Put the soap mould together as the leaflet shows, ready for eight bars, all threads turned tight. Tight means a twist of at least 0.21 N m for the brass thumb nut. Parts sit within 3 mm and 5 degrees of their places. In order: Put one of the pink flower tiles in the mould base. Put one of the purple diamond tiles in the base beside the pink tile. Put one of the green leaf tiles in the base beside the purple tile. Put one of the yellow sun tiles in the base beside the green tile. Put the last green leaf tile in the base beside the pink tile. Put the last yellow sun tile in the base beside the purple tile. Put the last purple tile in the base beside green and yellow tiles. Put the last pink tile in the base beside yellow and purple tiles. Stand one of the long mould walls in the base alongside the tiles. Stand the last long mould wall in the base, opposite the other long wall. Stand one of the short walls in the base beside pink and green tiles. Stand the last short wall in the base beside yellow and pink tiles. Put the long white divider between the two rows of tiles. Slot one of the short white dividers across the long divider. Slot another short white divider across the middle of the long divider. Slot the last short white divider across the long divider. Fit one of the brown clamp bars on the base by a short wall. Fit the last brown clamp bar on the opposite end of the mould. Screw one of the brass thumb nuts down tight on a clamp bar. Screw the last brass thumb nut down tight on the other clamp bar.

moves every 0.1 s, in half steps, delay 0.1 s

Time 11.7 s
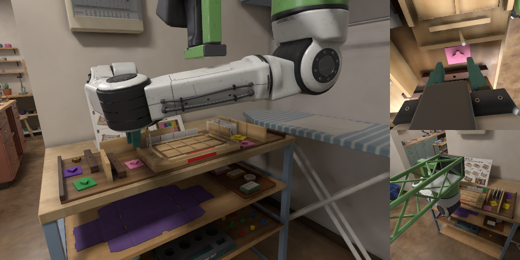C515 R445561434500600500557500418047e470513356

R498554490
R496556486500502500500
R496550486
R498536492501502502470
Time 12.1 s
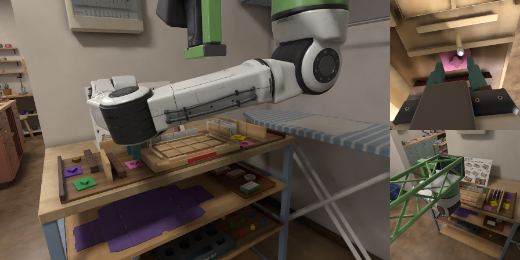C515 R445572432500600500556500417047e472520354

R500522496
R499510498500500500500
hold
R500500500
